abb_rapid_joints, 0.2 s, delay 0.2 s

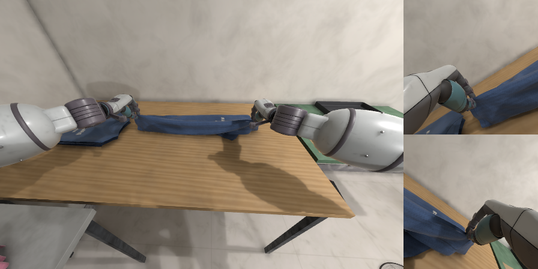R joints 111 59 -84 118 16 -62 75, 837 -234 100, 50 -6 -87, 87 4 50, 0, tips 22 59 152, 31 71 155, 6 55 151. L joints 107 73 -78 115 23 -44 70, 827 372 114, 50 -1 -86, -86 0 -50, 0, tips 21 -50 154, 29 -70 155, 5 -64 155. Torso joints 294. Base. Head 3 40. Camera 259 5 473, 77 4 -64, 5 -100 0
T_ROB_R: MoveAbsJ [111.4,59.0,-83.9,117.8,16.2,-62.0,74.8], vmax, fine, tool0;
T_ROB_R: g_MoveTo 0.0;
T_ROB_R: Set_thumb [21.9,58.7,151.8];
T_ROB_R: Set_index [30.8,71.3,155.3];
T_ROB_R: Set_middle [6.2,55.0,151.0];
T_ROB_L: MoveAbsJ [107.4,73.4,-78.4,115.0,23.1,-44.0,70.0], vmax, fine, tool0;
T_ROB_L: g_MoveTo 0.0;
T_ROB_L: Set_thumb [21.3,-49.7,154.0];
T_ROB_L: Set_index [29.4,-69.7,154.8];
T_ROB_L: Set_middle [4.8,-64.5,154.7];
Set_torso [293.8];
Set_base [0.0,0.0,0.0];
Set_head [3.1,39.9];

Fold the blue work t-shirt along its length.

T_ROB_R: MoveAbsJ [109.2,60.7,-85.0,121.1,12.5,-63.0,77.7], vmax, fine, tool0;
T_ROB_R: Set_thumb [25.0,83.4,139.9];
T_ROB_R: Set_index [28.8,50.9,146.8];
T_ROB_R: Set_middle [6.4,51.3,149.7];
T_ROB_L: MoveAbsJ [103.5,77.4,-78.9,120.4,16.9,-44.0,75.7], vmax, fine, tool0;
T_ROB_L: Set_thumb [25.2,-82.3,139.7];
T_ROB_L: Set_index [29.1,-49.5,145.8];
T_ROB_L: Set_middle [6.4,-53.4,149.0];
Set_base [0.1,0.0,0.0];
Set_head [3.0,39.8];
